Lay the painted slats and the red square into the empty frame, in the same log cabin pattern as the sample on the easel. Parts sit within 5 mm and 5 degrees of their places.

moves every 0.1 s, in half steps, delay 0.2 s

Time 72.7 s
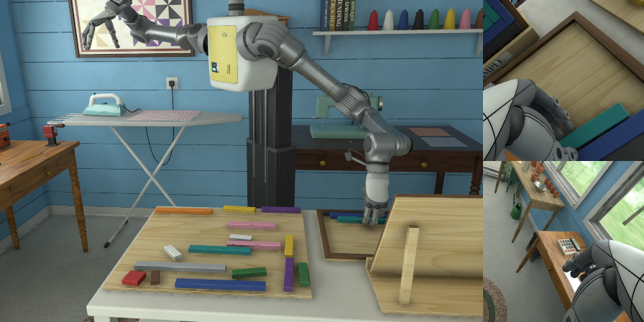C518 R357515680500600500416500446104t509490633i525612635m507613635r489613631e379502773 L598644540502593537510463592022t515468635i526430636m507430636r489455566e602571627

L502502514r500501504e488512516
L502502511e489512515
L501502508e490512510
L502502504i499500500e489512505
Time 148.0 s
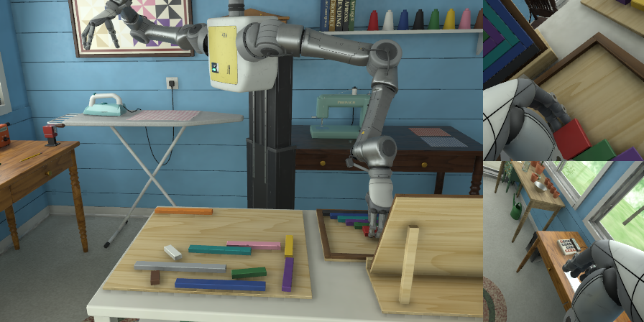C518 R357515680500600500416500446104t509490633i525612635m507613635r489613631e379502773 L596644524502597524508476597050t513483634i526416636m507416636r489456570e618529596

L501502496i500501500
L501500491m499501499
L500490493
L498480496r500500501
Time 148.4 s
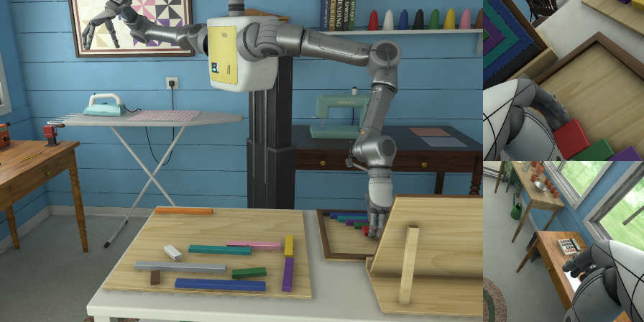C518 R357515680500600500416500446104t509490633i525612635m507613635r489613631e379502773 L596644523502597524507476597051t513483634i526416636m507416636r489456570e618529595

L488474496498504499500e505476504
L471474492498510499500e502492507
L446480483497518500500e498502496
L420490474496522502500e490508473
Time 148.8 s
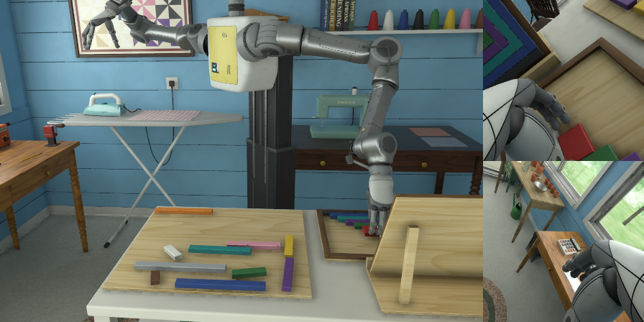C518 R357515680500600500416500446104t509490633i525612635m507613635r489613631e379502773 L595640522503597523509476597050t513483634i526416636m506416635r489456571e619526595

L400498467496524502500e483514455
L393500464496526502500
L390500461496526502500
L390500461494526501500
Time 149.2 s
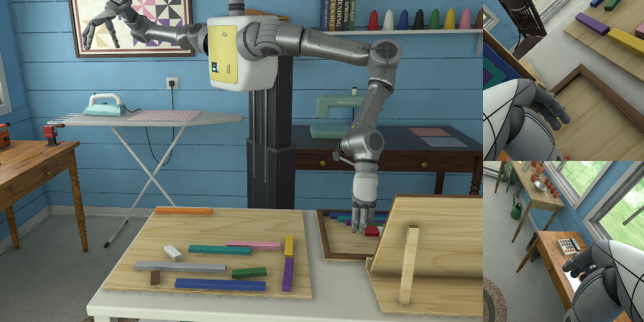C518 R357515680500600500416500446104t509490633i525612635m507613635r489613631e379502773 L577637516506598520524479595050t513483634i526416636m506416635r489456571e615530588

L391502463495526504500
L391500463495526504500
L391500463495526504500
L390500464495526504500
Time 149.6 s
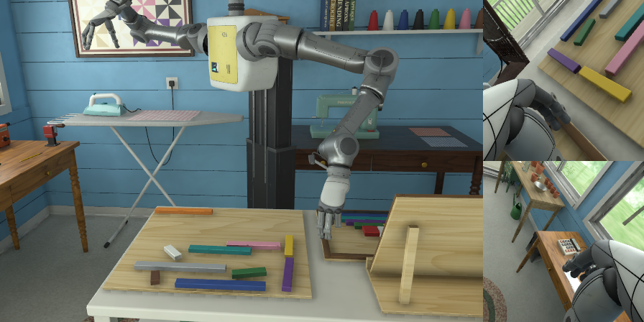C518 R357515680500600500416500446104t509490633i525612635m507613635r489613631e379502773 L554638507508598516542482589050t513483634i526416636m506416635r489456571e608536575

L391500463495526504500
L393500464496524505500
L393500464496526505500
L393498464496526505500
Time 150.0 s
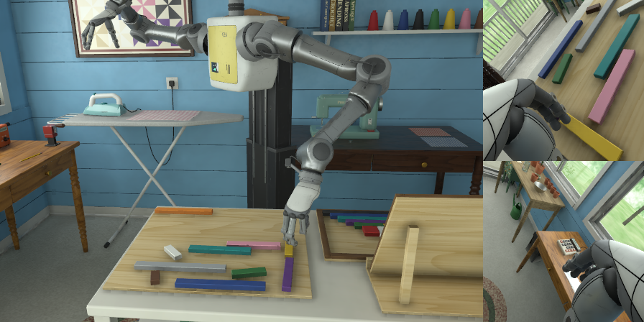C518 R357515680500600500416500446104t509490633i525612635m507613635r489613631e379502773 L531638499509599511559486580050t513483634i526416636m506416635r489456571e597541562

L391498463496526505500
L391498463496524505500
L391500463496526505500
L393500464496526505500
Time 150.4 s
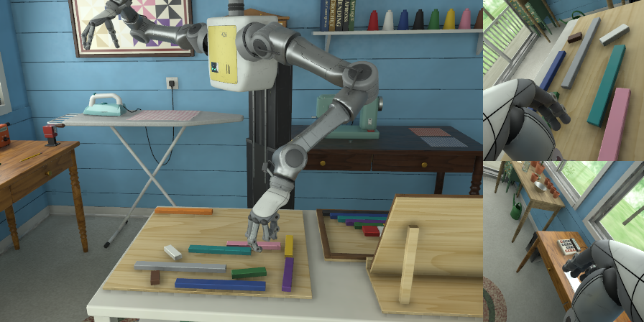C518 R357515680500600500416500446104t509490633i525612635m507613635r489613631e379502773 L508638491508599507573489567050t513483634i526416636m506416635r489456571e583544548

L391498463496526505500
L393498464496524505500
L391500463496524505500
L393504464496526505500
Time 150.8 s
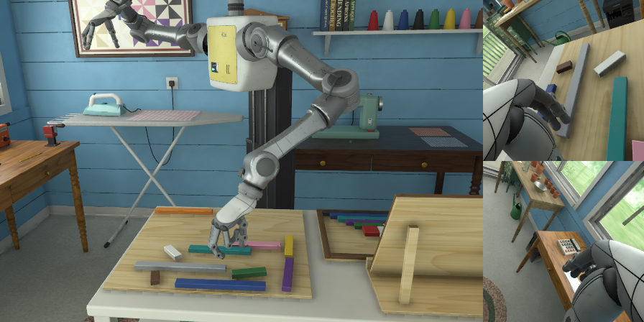C518 R357515680500600500416500446104t509490633i525612635m507613635r489613631e379502773 L485638482506600504585493553050t513483634i526416636m506416635r489456571e565547538

L393508464496526505500
L394510462496526505500
L399512466496526505500
L409510468496524505500
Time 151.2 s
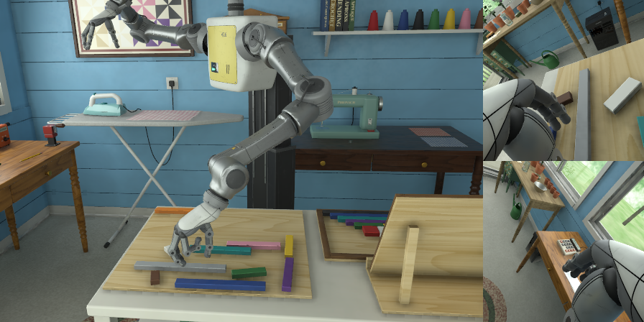C518 R357515680500600500416500446104t509490633i525612635m507613635r489613631e379502773 L462639474503600502593496536050t513483634i526416636m506416635r489456571e542553532

L434510479498518503500
L459506488498514503500
L484502495
hold
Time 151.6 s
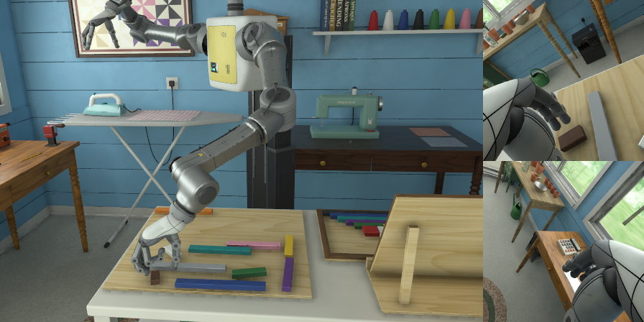C518 R357515680500600500416500446104t509490633i525612635m507613635r489613631e379502773 L445641468501600501598499522050t513483634i526416636m506416635r489456571e521557532

hold
hold
L502502501t500498500i500502500m500501501
L502504501t501494500i500506500m500505501
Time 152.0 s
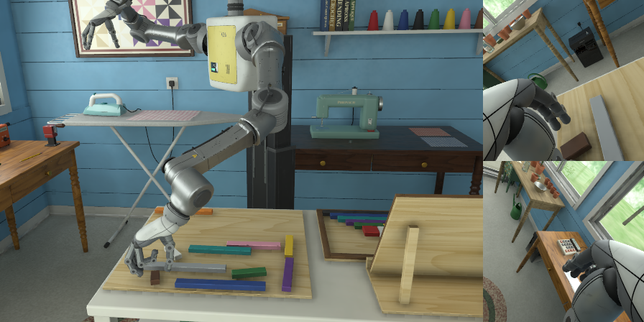C518 R358515680500600500416500446104t509490633i525612635m507613635r489613631e379502773 L443641467500600500598500519050t513483634i526416636m506416635r489456571e520557532

Lt501491500i500506500m500508500
L503502502t501495500i500506500m500506500
L503502502t501496500i500506500m500506500
L504504501500498500500t500498499i500502499m500502499
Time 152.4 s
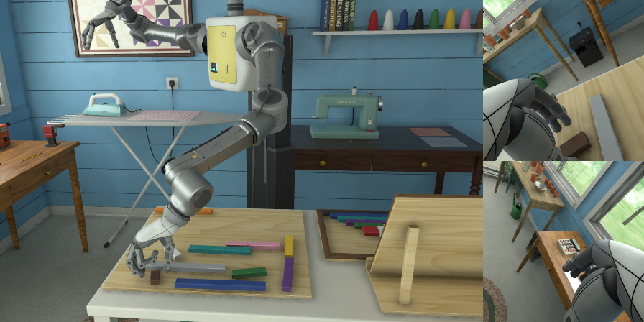C518 R357515680500600500416500446104t509490633i525612635m507613635r489613631e379502773 L443642467500600500598500520037t514476634i526422636m506422636r489456571e520557532

L503508502t500495499i500503499m500503499r500500498
L502514501t500498500i500501500m500501500r500501500
L500520503t500498500i500502500m500501500r500501500
L500520503t500498500i500502500m500502500r500500498
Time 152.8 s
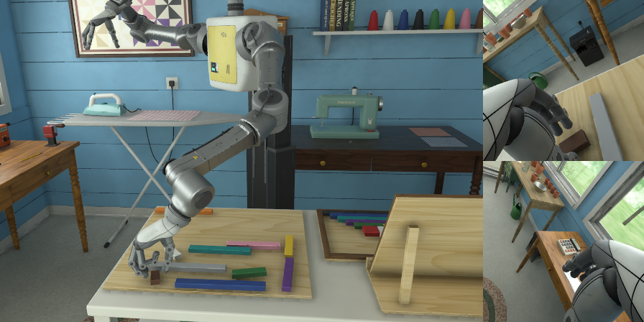C518 R357515680500600500416500446104t509490633i525612635m507613635r489613631e379502773 L444643467500600500598500520029t515472634i526427635m506427635r489456570e519558532

L502512501t500501500i500499500m501500500r500500501
L502504501i500499500
Lm500499500r500500502
hold
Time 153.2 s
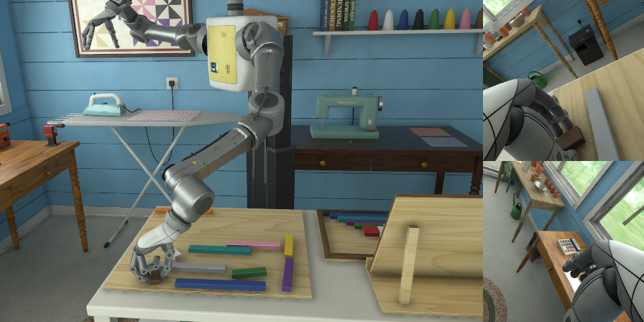C518 R357515680500600500416500446104t509490633i525612635m507613635r489613631e379502773 L444646467500600500598500520027t515471634i526427635m507428635r489457570e517559533

Lt500499500i500501500m500501500
Lt501496500i500504500m500504500
Lm500504500
Lt501496500i500504500m500505500
Lt500497500i500504500m500504500
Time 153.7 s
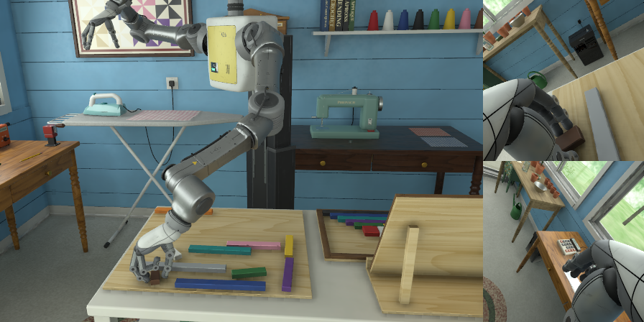C518 R357515680500600500416500446104t509490633i525612635m507613635r489613631e379502773 L444646468500600500598500520024t515470634i526430635m507430635r489457572e517560533

Lt500497500i500504500
Li500500499m500501499r500500499
Lt500497499r500500497
L502498501t500495499i499502500m500503500r500500497
